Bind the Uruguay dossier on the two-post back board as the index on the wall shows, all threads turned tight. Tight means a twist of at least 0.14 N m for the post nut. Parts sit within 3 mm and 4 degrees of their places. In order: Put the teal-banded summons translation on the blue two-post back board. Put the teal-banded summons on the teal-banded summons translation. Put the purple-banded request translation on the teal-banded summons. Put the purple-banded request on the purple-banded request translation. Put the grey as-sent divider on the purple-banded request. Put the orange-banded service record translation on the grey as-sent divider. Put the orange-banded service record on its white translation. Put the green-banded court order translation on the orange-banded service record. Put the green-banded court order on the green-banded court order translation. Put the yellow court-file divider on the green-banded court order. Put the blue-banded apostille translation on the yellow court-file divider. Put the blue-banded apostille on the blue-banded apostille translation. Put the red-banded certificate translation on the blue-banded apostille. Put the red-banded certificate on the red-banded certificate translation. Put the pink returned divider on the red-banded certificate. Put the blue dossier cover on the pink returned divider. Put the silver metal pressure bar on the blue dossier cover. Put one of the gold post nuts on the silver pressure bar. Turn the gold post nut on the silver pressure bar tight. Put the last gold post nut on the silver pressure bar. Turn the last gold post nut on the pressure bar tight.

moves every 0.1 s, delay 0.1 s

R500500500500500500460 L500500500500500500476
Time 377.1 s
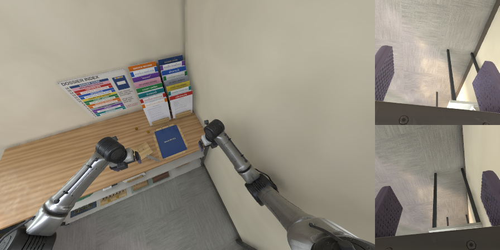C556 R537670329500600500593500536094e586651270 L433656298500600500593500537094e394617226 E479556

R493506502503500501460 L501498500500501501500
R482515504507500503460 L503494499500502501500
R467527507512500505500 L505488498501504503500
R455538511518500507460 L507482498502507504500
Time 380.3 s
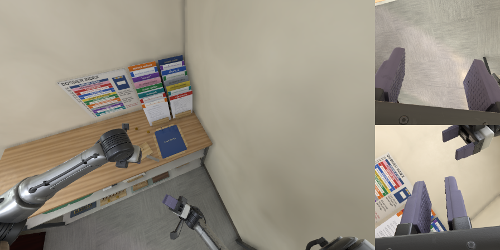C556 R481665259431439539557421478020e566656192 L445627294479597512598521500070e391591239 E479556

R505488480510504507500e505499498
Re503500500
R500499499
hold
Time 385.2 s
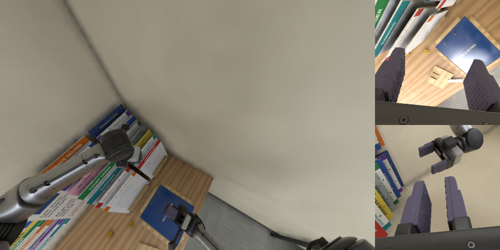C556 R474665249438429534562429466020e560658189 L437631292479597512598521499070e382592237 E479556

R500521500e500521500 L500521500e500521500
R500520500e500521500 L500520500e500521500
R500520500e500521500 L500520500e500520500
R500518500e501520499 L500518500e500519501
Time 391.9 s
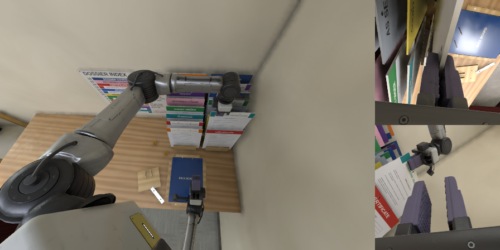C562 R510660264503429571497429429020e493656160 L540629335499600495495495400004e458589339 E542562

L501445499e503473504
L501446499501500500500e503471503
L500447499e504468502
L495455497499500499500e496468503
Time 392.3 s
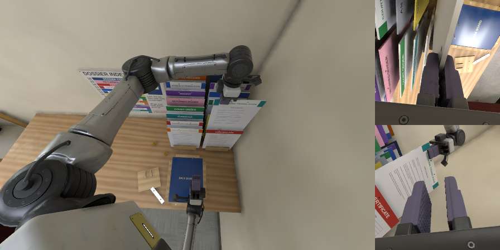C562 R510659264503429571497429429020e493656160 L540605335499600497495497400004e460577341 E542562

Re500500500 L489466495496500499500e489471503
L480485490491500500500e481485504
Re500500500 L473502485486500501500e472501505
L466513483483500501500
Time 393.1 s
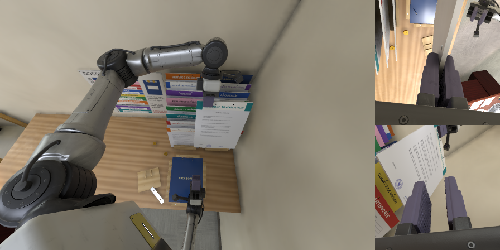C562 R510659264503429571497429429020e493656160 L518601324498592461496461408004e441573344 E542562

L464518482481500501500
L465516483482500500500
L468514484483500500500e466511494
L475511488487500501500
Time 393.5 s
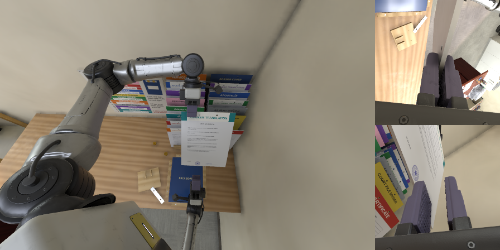C562 R510659264503429571497429429020e493656160 L503608316497578438496438422004e425582343 E542562

L484508493491500501500
L493504497
hold
hold
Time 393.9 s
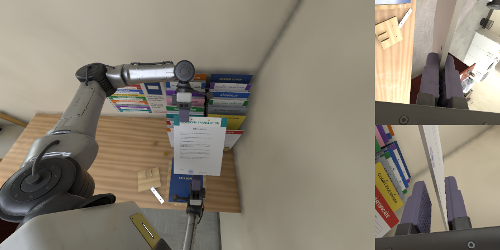C562 R510659264503429571497429429020e493656160 L497611313496571430497430429004e417584341 E542562

hold
R500497503 L500499500499500499500
R500494506
R501489511
R501487513
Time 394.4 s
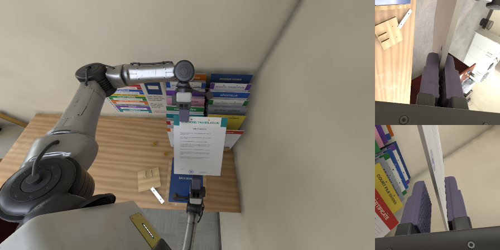C562 R510658265503429571497429429020e493656160 L497611313497571430496430429004e417584341 E542562

R501489512
R500492508
R500496504
hold
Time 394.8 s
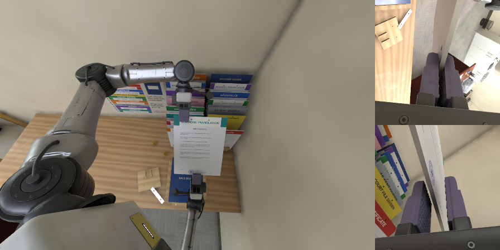C562 R511653270503429570497429429020e493656163 L497611313497571430496430429004e417584341 E542562

hold
R500500500500500500480
hold
hold
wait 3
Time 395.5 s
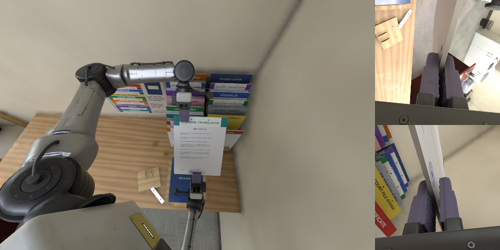C562 R511653270503429571497429429005e493656163 L497611313497571429496429429004e417584341 E542562

hold
hold
L500500500500500500518
hold
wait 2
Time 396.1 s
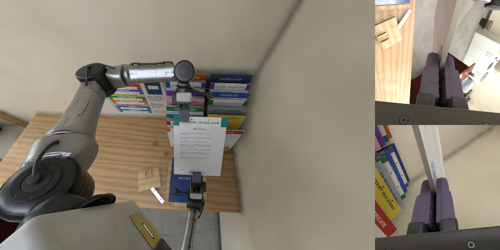C562 R511653270503429571497429429004e493656163 L497611313497571429497429429005e417584341 E542562

hold
hold
R500500500 L500500501
R500501498 L500497503
R499504496500500500500 L501495507
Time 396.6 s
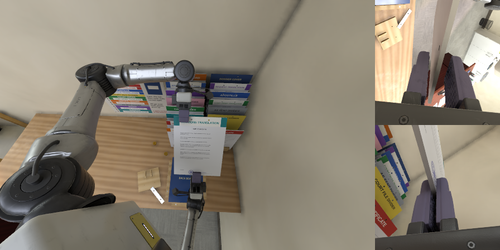C562 R511653270503430571497429430004e493656163 L497611313497571429496429429022e417584341 E542562

R497513490497500500500 L503495513503500500500
R495523485493500500500 L505499518506500500503
R493534479489500501500 L508509521510500500500
R491542476485500501500 L511518522514500500500
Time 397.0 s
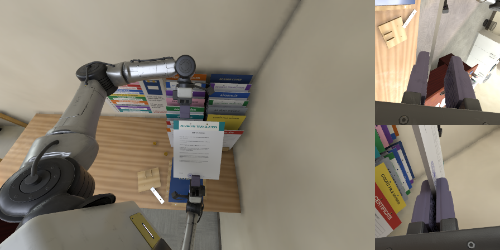C562 R510659266503434575497425434004e492656159 L498609318497574432496432427022e418583341 E542562

R489546473483500501500 L512524523517500499500
R489547473483500501500 L513526524518500499500
R489548473482500500500 L513527525518500499500
R489548473482500500500 L514527524518500499500e510501501
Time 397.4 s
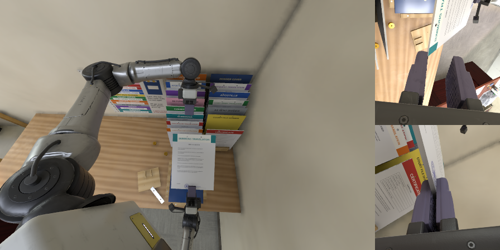C562 R505679255504454589498411454004e490653148 L503619329497587451496451413025e423583342 E542562

R489548472483500501500 L514526524518500499500e511500501
R488547472483500501500 L513526525518500499500
R489546473483500501500 L513527524517500499500
R490542475484500501500 L511527520515500499500
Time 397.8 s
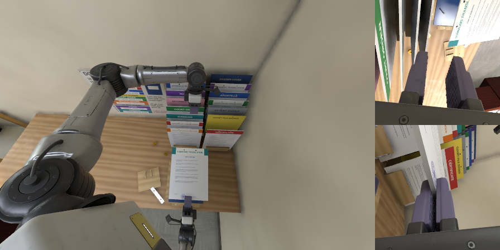C562 R500700243505481598499402481004e489650142 L509631339498597475495475403025e428585343 E542562

R493532481488500501500 L508527514511500499500
R495521488493500500500 L505526508507500499500
R498510495 L502521503504500500500
R500502499500500500500 L501514500
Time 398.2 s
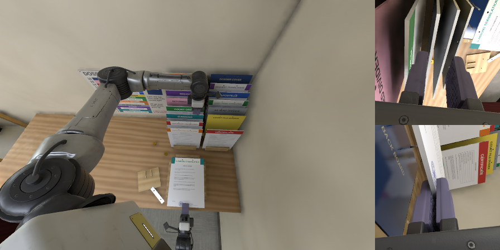C562 R497714235505499600500400499004e488649140 L512641345499600490495490401025e432589342 E542562

L500507500
L500502500
hold
hold
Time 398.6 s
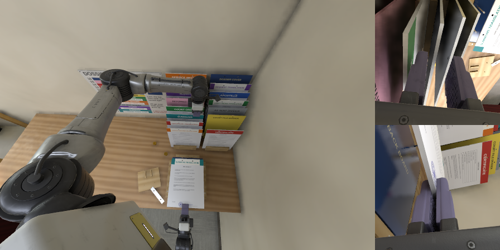C562 R497715234505500600500400500004e488649140 L513646346499600493495493400025e432590342 E542562

R500500502 L500502500
R500500505 L500506500
R500500510 L500512499
R500501512 L500516498
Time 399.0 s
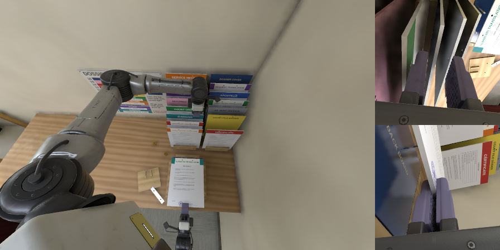C562 R497715235505500600500400500004e488649141 L512647346499600493495493400025e432591341 E542562

R500503511 L500516498
R500504508 L500514499500500500475
R501505504 L500510500
R501508501 L500506500
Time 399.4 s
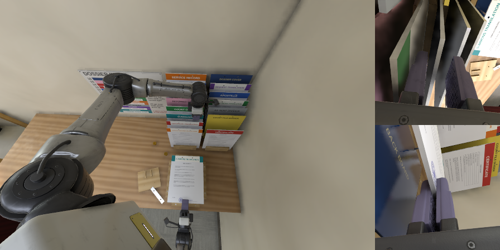C562 R497717240505500600500400500004e488651145 L513654345499600493495493400025e433594341 E542562

R500509500
R500509501
R500507500
R500505500
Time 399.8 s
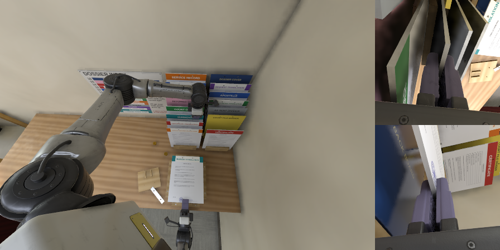C562 R497721240505500600500400500004e490653149 L513655345499600493495493400004e433594340 E542562

hold
hold
hold
R500501500499500500500 L500492500
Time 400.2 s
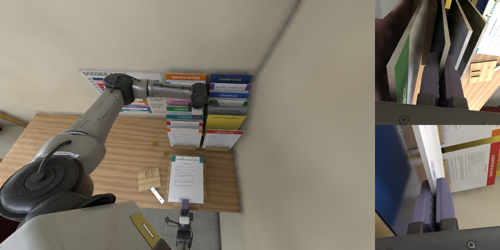C562 R497722240505500600500400500004e490653149 L513655345499600493495493400004e433594341 E542562

R500503501498500500500 L500481499e498489503
R500505501497500500500 L500466499501500500500e496481505
R500506502495500500500 L500454500502500500500
R500507501495500500500 L500446500
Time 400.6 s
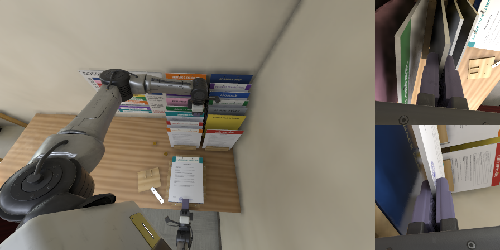C562 R497724240505505600500400505004e490653149 L513645344500600494495494400004e432590342 E542562

R500507501495500500516 L500445499501500500500
R500505501496500500500 L500444499502500500500
R500502501 L500444499502500500500
R500501500500500500500 L500444499502500500500
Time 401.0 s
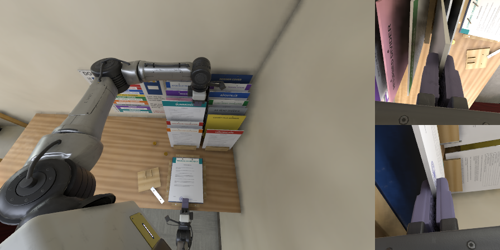C562 R497726240505513599500401513004e490652149 L512620344500600497495497400004e431580343 E542562

R501501500500500500500 L501445498502500500500e504475502
R500502500497500500500 L501445496502501500500e505472502
R500503500495500500500 L501447495502500500500e505474500
R500506498491500501500e498500495 L502458491499500500500e506476500
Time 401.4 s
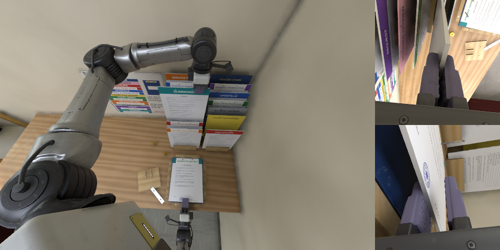C562 R497727240505516599500401516020e490653149 L512597343500600500495500400004e432570344 E542562

R500508497487500501500e498497490 L505472487495500500500e507479499
R500508496486500501500 L509494483490500501500e508493500
R499507493488500501500e500497488 L511511479485500501500e511507500
R499505488492500500500 L513520476482500501500
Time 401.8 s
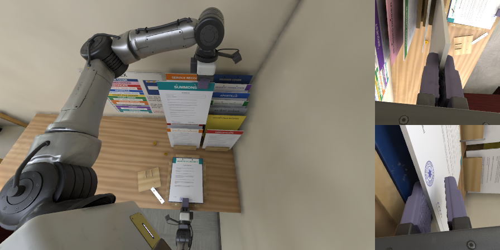C562 R497730239505533594502406533020e489651146 L515589336500599489495489401004e436563344 E542562

R500502485496500500500 L514523475481500501500
R500495487500500500500 L514522475481501501500
R502489493505500500500 L514522476481501501500
R504479502511500499500 L513522476481500501500
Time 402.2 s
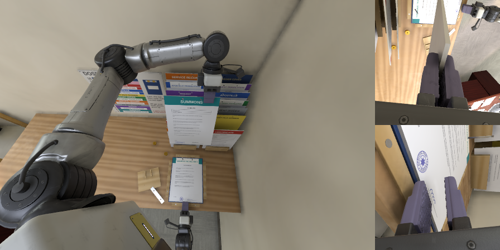C562 R497730234504538592502407538020e489649140 L520597327499593464495464407004e441570344 E542562

R506469511515500499500 L514522476481500501500
R508463517517500499500 L513521477482500502500
R508461519518500499500 L512519479483500501500
R508461520519500499500 L509514484487500501500
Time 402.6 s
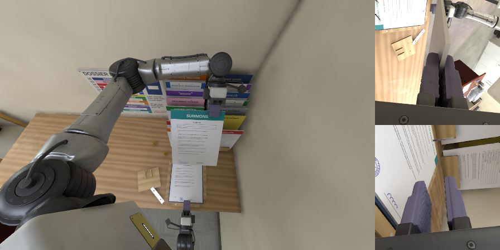C562 R500716239505516599500401516020e489649138 L527607315497578437496437422004e447580343 E542562

R507461520519500499500 L506509490492500501500
R507460519519500499500 L503504496
R507460518519500500500 L501501499499500500500
R507461518519500500500 L500500500499500500500
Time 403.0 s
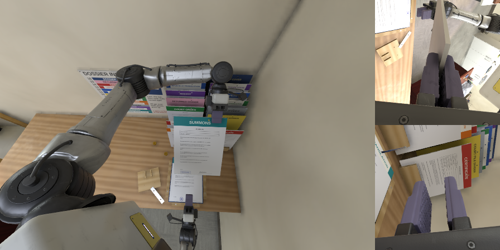C562 R502701246505491599499400491020e489650141 L529611312497571430497430429004e449586342 E542562

R508461518519500499500
R508461518519500499500
R508461517519500499500
R508461517519500499500
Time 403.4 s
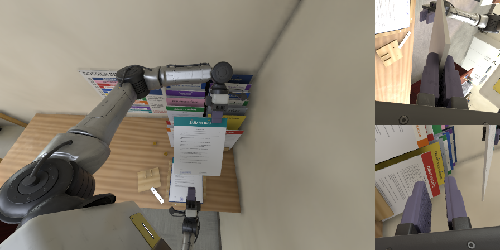C562 R506682254505460592498408460020e490652146 L529611311497571429496429429004e449586342 E542562

R507461516519500499500
R507463516518500499500
R506467515516500499500
R505475511512500499500 L500499500
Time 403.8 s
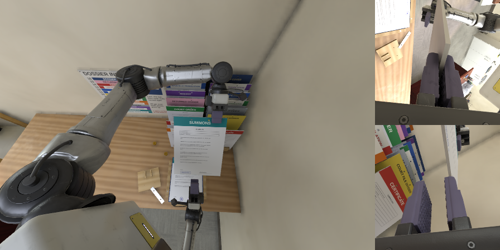C562 R509665261504437578497422437020e492655154 L529611312497571430496429429004e449586342 E542562

R503484506508500500500
R502492502504500500500
hold
R500500500
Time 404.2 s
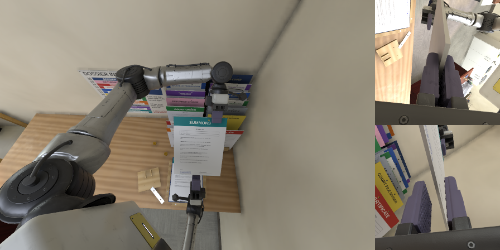C562 R510659264503429571496429429020e493656159 L529611311497571430496429429004e449586342 E542562

hold
R500500501
R500497503
R500494506
R500490510
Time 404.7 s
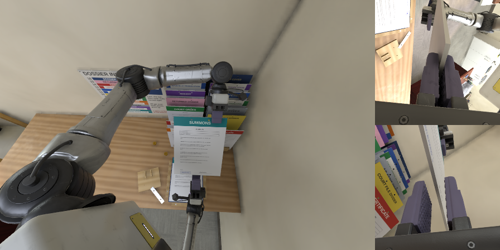C562 R510659264503429571496429430020e493656160 L529611311497571430496429429004e449586342 E542562

R501487514
R501488512
R501492508
R500497503
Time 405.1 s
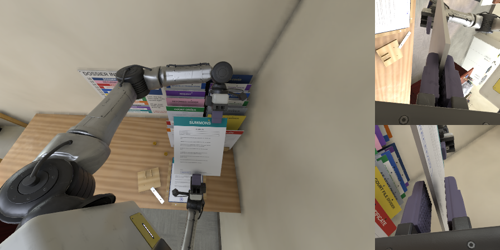C562 R511654270503429571496429429020e493656162 L529611312497571430496429429004e449586342 E542562

R500499501
hold
R500500500500500500480
hold
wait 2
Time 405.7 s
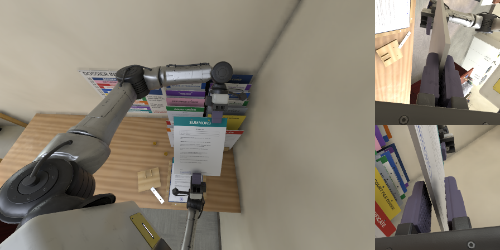C562 R511653270503429571496429429019e493656163 L529611311497571430496429429004e449586342 E542562

hold
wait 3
L500500500500500500518
hold
hold
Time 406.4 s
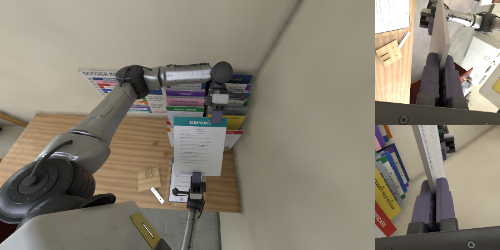C562 R511653270503429571496429429004e493656163 L529611311497571429496429430004e449586342 E542562

hold
hold
hold
R500501499 L500498502
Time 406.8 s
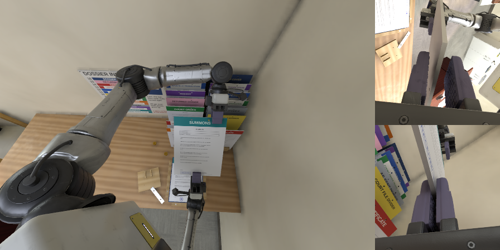C562 R511653270503430571496429430004e493656163 L529611311497571429496429430022e449586342 E542562

R500502498 L500495505
R499508494499500500500 L501492513502500500500e502489502
R496518488495500501500 L503491522505500500500
R493529482491500501500 L505492531509500500524
